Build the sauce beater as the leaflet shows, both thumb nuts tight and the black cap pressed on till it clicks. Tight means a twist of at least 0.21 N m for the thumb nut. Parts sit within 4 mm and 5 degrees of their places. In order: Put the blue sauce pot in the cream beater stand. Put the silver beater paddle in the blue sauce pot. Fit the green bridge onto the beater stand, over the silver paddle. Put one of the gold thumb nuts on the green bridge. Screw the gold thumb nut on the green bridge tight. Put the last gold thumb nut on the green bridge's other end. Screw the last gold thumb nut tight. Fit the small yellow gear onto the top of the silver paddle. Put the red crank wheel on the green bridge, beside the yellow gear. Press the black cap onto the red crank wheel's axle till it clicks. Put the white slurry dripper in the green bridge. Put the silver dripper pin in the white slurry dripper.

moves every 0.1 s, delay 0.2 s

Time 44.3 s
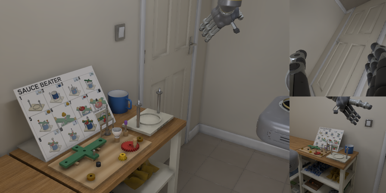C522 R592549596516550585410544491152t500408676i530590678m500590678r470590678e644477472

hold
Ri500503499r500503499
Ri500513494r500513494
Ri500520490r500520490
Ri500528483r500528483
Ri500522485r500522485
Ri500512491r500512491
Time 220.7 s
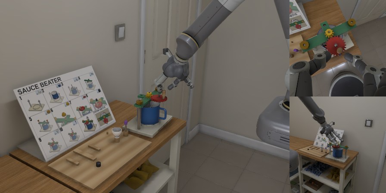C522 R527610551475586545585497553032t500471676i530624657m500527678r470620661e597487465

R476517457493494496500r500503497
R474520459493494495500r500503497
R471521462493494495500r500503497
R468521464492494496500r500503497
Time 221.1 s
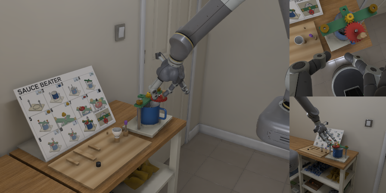C522 R520615534477590536581497559034t500471676i530625657m500527678r470619662e595488462

R467521466492494496500r500507494
R466521467492494495500e474517507
R464521468493494495500r500508493
R463521469493494496500r500503497
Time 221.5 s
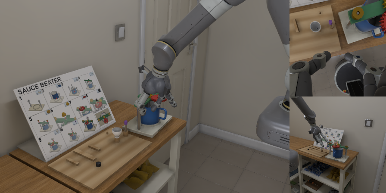C522 R505625514482596523574497567034t500471676i530625657m500527678r470620661e581497462

R463521469493494496500
R462521471493494495500
R461521471493494495500
R462521472494494495500
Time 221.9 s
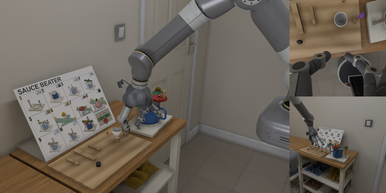C522 R489635499489599512568498574034t500471676i530625657m500527678r470624657e568509462

R463520473494494495500
R466518475495495496500
R470516479496497498500
R477513483
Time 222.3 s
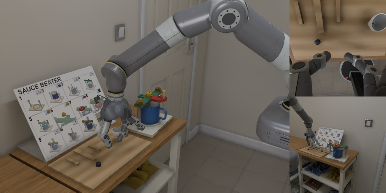C522 R474643487497600504562499579034t500471676i530625657m500527678r470625657e558522463

R484508488499499500500
R490505492
R495503497
R498501499
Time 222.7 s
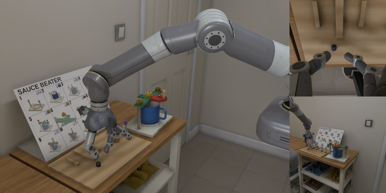C522 R464649478501600501559499581034t500470676i530625657m500527678r470625657e550536463

hold
hold
R500509500
R499518500
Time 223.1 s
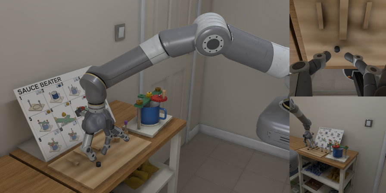C522 R463650478500600500559500581034t500471676i530625657m500527678r470625657e550537463

R499519500
R500513500t500504500m500495500
R501507500
R500504501t500505500m500495500
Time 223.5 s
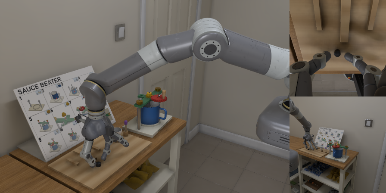C522 R462657478500600500559499581034t500471676i530625657m500527678r470625657e548541463

R500502501t500504500m500495500
Rt500504500m500495500
Rt500504500m500495500
Rt500504500m500495500
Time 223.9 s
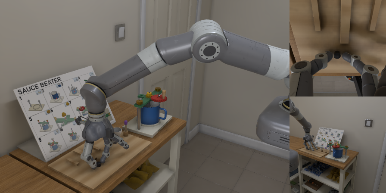C522 R462658478500600500559500581021t500476676i530625657m500520678r470625657e548542464

Rt500504500m500495500
R500500500t500499500m500499499
Rt500502499i500499501m500495498r500499501
R500497500t500505498i500496504m500491496r500493506
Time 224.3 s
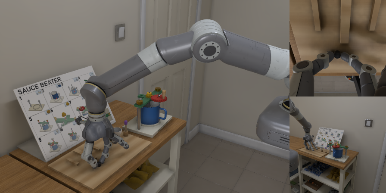C522 R462658478500600500559500581015t500479676i530625657m500517679r470625657e548542464

R500493500t500508497i500492507m500488495
R500490500i500492507m500490496r500492506
R501488501i500492507r500492506
R502486501i500491507r500492506
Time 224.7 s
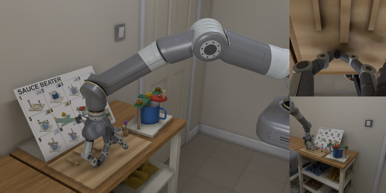C522 R462656478500600500559500581013t500479675i530618663m500515677r470618663e549540463

R502485502r500492505
R502490501i500495503r500492505
Ri500497502r500492505
Rr500492505
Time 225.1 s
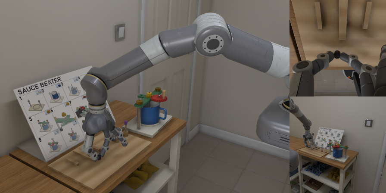C522 R463650478500600500559500581013t500479675i530609669m500515677r470608669e550536463

Ri500496502r500492505
R501498501i500498501r500494503
R505489504i500498501
R510479507i500496502
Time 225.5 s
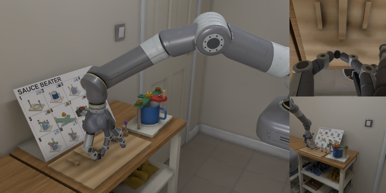C522 R463650478500600500559500581013t500479675i530605672m500515677r470599675e550536463

R517472513r500498501
R525471518
R532473524i500496502r500497501
R537476529
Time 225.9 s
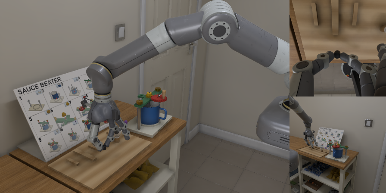C522 R470639484499600500559500581013t500479675i530602673m500515677r470596676e556524465

R537479533500501499500
R536480535i500497501
R533481537
R530481538
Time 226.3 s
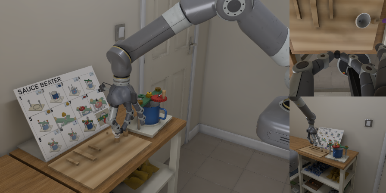C522 R486629499499600500559500580013t500479675i530598675m500515677r470594677e566509470

R528480541i500497501m500491497
R527480542500501499500
R526481543
R525481543
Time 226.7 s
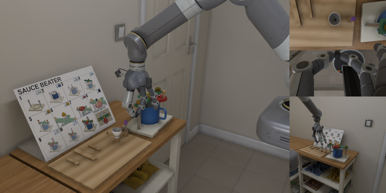C522 R498620517500600500560500580013t500479675i530595676m500515677r470594677e574501478

R523481544
R522481544
R522483545
R523486545500501500500
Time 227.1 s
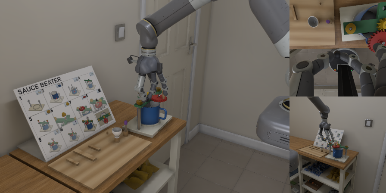C522 R508612537500600500560500580013t500479675i530594676m500515677r470594676e580497486

R523492545
R521499543
R516511534
R511520522
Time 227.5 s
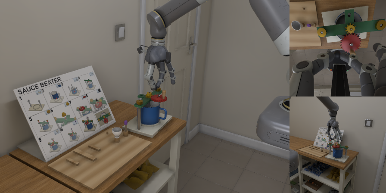C522 R517608555500600500561500579013t500479675i530594676m500515677r470594676e582496492

R506520511
R502515503
R500509500
R500505499
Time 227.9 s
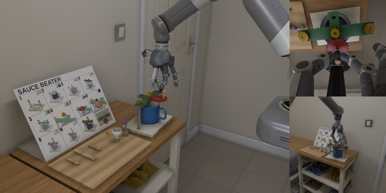C522 R521616563500600500561500580013t500479675i530594676m500515677r470594676e579500499

hold
hold
hold
R500501500499500501500
R500502500498500502500
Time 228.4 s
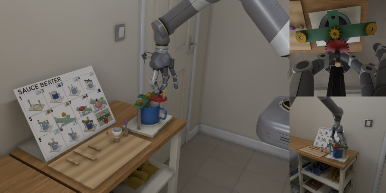C522 R521617563500600500561500579013t500479675i530594676m500515677r470594676e579500499

R501503501497500502500
R501504501497500502500
R501505501
R501506500
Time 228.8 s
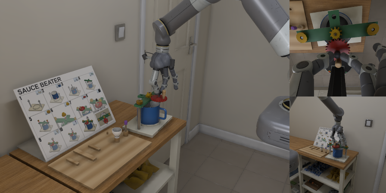C522 R521619563498600497561504579013t500479675i530594676m500515677r470594676e579500502

R500506499
R500505500
hold
hold
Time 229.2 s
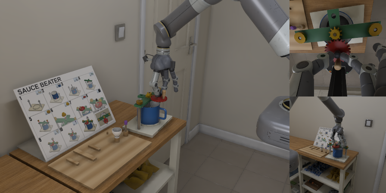C522 R521621563497600496561505579013t500479675i530594676m500515677r470594676e578501502

hold
R500499500t500506498m500493498
R500498500t500502499m500498499
R501496501t500499500m500501500
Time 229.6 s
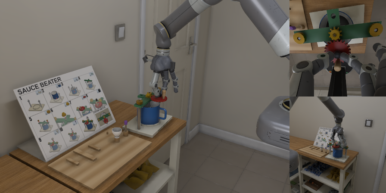C522 R521621563497600496561505579013t500479675i530594676m500515677r470594676e578501502

R501495502t500503499i500530481m500493498r500530481
R501496501t500515494i500525485m500476489r500525485
Rt500525489i500512493m500462479r500512493
R500499500t500529486i500493505m500460475r500493504
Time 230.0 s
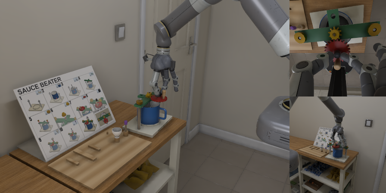C522 R521620564497600496561505579014t500478675i530609669m500515678r470609669e579500502

Ri500492506m500465479r500492506
R499502499t500519491i500492505m500470482r500492505
R499504499t500516493i500493504m500473485r500492505
R500505499t500513495m500478489
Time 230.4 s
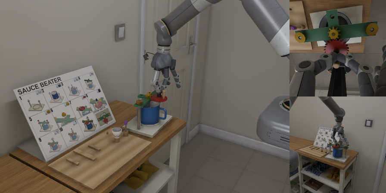C522 R521619564497600496561505579000t500488672i530610669m500505673r470610668e579500502

R500507499t500496502i500517487m500502502r500517487
R499510499499500500500i500516489r500517488
R499512499t500498502i500515489m500501502r500516488
R499512499t500499501i500504497r500504497
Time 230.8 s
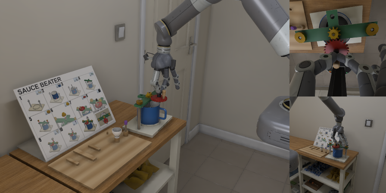C522 R521619564496600496561505579000t500486673i530613666m500506674r470612667e579500503

R500512498i500499501m500498500r500499501
R500514498i500497502
R500516499i500497502r500497502
hold
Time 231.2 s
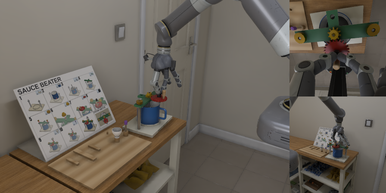C522 R521620564496600496561506579000t500486673i530620661m500508675r470620661e579501503

hold
R500511498
R500506498i500500501r500500501
R500503498t500496502i500501499m500502501r500502499
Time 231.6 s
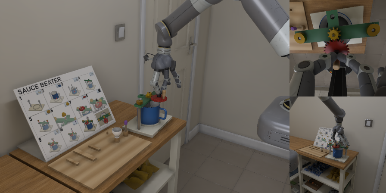C522 R521620564495600495561506579000t500486672i530618662m500508675r470617662e579501503

R500500498t500491503i500504497m500510502r500504497
R499500498t500488503i500505496m500515502r500506495
R498500498t500489502i500508493m500514502
R499501499i500505496
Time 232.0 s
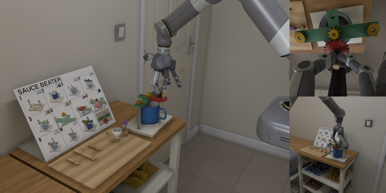C522 R521620564496600495561506579008t500482674i530618663m500513677r470620661e579501502

R500503500t500497501i500502498
R500505500
R500505500
Ri500503497
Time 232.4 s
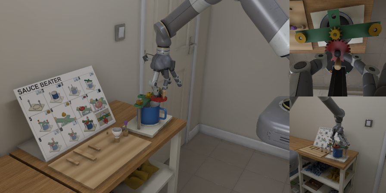C522 R521621563497600495561506579027t500474676i530623658m500524678r470625657e579501502

R500501500
Rt500505500i500502498m500496500
Rt500506500m500495500
Rt500506500
Rt500506500i500503497m500495500
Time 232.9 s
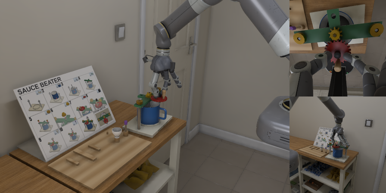C522 R521622563497600495561506579024t500475676i530622660m500523678r470625657e578501503

Rt500503500m500495500
Rt500500499m500495500
Rt500506497i500503497m500493497
Rt500518493i500500499m500477489r500497503
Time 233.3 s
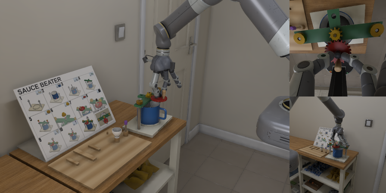C522 R521622563497600495561506579015t500480677i530621660m500518678r470625657e578501503

Rt500528487i500497503m500463479r500493506
Rt500531485i500494505m500460476r500492507
Ri500494505m500459476r500492506
Ri500493505r500492506
R501499501i500494504m500459475r500492506
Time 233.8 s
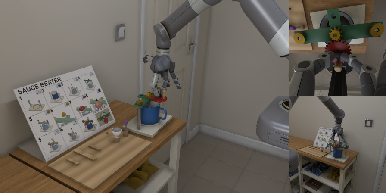C522 R521622563497600495561506579011t500482675i530616665m500516677r470618663e578501503

Ri500496503r500492505
Ri500495503r500493505
hold
Ri500498501r500496502
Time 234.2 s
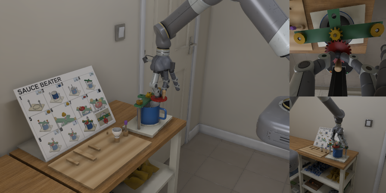C522 R521622563497600495561506579011t500482675i530609669m500516677r470610669e578501503

Ri500497501r500501499
hold
R501498501i500496502r500498501
Ri500494503
